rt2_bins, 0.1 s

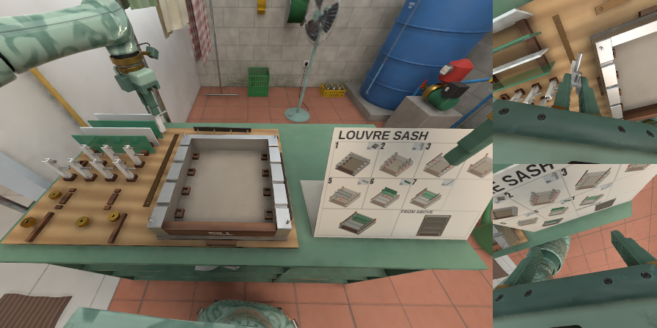R 402 -363 1058, -1 -1 -100, -1 -100 1, 110. L 628 342 962, 0 -1 -100, -47 -88 1, 14. Base. Head 5 50. Camera 198 7 1246, 64 6 -77, 9 -100 0

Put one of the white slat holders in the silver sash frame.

0 128 128 128 128 128 128 0 126 121 126 129 129 163 255 128 128 128 128 128
